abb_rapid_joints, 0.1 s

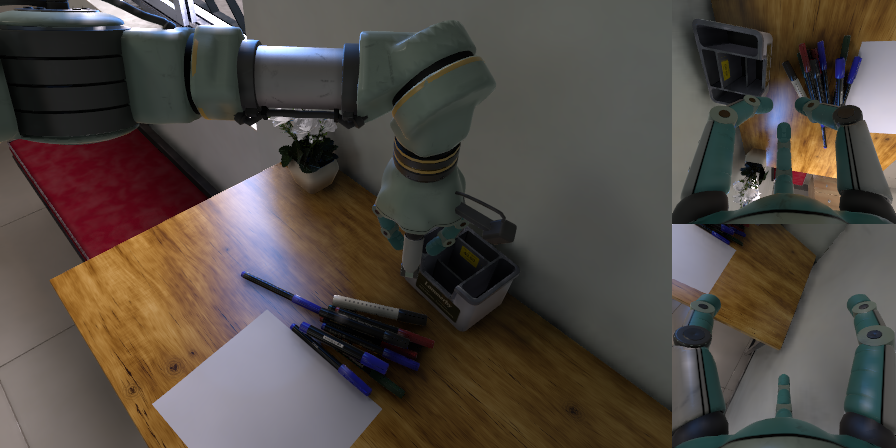R joints 23 -1 -24 120 58 -106 113, 512 48 207, 55 59 -59, 74 -67 2, 142, tips 0 -82 147, 71 41 147, -71 41 147. L joints 68 46 -59 50 -149 103 -134, 602 517 146, 9 10 -99, -19 -97 -12, 30, tips 0 23 147, 20 -11 147, -20 -11 146. Torso joints 403. Camera 513 149 569, -1 69 -72, 100 5 3
T_ROB_R: MoveAbsJ [22.9,-1.3,-24.3,120.0,57.6,-106.1,113.3], vmax, fine, tool0;
T_ROB_R: g_MoveTo 142.1;
T_ROB_R: Set_thumb [0.0,-81.8,146.7];
T_ROB_R: Set_index [70.7,40.8,146.7];
T_ROB_R: Set_middle [-70.7,40.8,146.7];
T_ROB_L: MoveAbsJ [67.7,46.1,-58.9,50.3,-149.2,103.4,-133.6], vmax, fine, tool0;
T_ROB_L: g_MoveTo 30.0;
T_ROB_L: Set_thumb [0.0,23.1,146.7];
T_ROB_L: Set_index [19.9,-11.5,146.6];
T_ROB_L: Set_middle [-19.8,-11.4,146.4];
Set_torso [402.5];

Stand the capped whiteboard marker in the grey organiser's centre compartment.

T_ROB_R: MoveAbsJ [25.2,-1.9,-24.0,121.5,60.5,-111.0,117.3], vmax, fine, tool0;
T_ROB_L: MoveAbsJ [67.7,46.2,-58.9,50.5,-149.2,103.3,-133.4], vmax, fine, tool0;
T_ROB_L: g_MoveTo 30.5;
T_ROB_L: Set_index [20.6,-12.1,147.2];
T_ROB_L: Set_middle [-19.7,-11.2,146.6];
Set_torso [384.0];
